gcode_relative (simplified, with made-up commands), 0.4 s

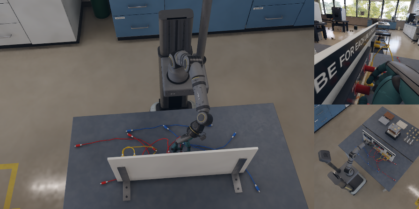R 679 -49 229, 64 -7 -76, -12 -99 -1, 16, tips 11 19 90, 14 59 91, 5 36 58. Base. Camera 1239 -153 1574, -54 0 -84, 6 100 -3

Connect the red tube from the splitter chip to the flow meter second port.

G91 G1 X-18.4 Y0.0 Z19.9 A0.0 B0.0 C0.0 S15.1
M100 (thumb) 0.5 1.2 0.4
M100 (index) 0.1 -1.4 -0.1
M100 (middle) 0.0 1.0 3.1
